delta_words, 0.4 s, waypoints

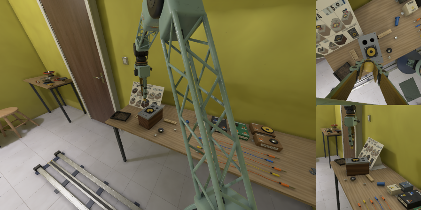R -118 405 807, 0 100 0, 47 0 -88, 30. Base. Head -24 32. Camera 722, 0 54 84, 100 0 0

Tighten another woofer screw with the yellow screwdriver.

R left 2 away 2 ccw 37 close 8 B500500500
